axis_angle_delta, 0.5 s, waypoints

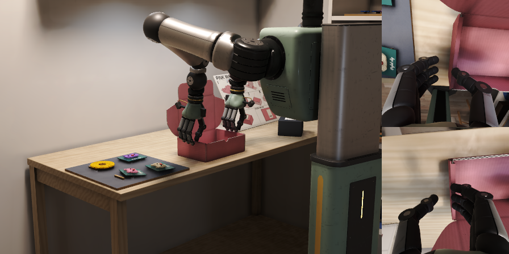R 599 -137 93, 5 2 -100, -20 98 1, 26, tips 0 -24 145, 23 19 144, 0 19 145, -23 20 146. L 532 123 90, 12 1 -99, 19 -98 2, 26, tips 0 22 143, 23 -22 146, 0 -22 146, -23 -22 146. Base. Camera -1130 1235 563, 81 -54 -21, -55 -83 -1

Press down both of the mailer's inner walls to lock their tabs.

right position: 0.0 -0.3 -1.8; rotation: -0.99 -0.11 0.01 0.8; gripper: 3.2; thumb: 0.0 0.0 0.0; index: 0.0 0.8 0.6; middle: 0.0 0.7 0.4; ring: 0.0 0.3 0.1
left position: 0.0 0.3 -1.3; rotation: 0.84 0.54 0.09 1.1; gripper: 3.1; thumb: 0.0 0.5 0.3; index: 0.0 -0.1 0.0; middle: 0.0 0.0 0.0; ring: 0.0 0.1 0.0
base: 0.0 0.0 0.0
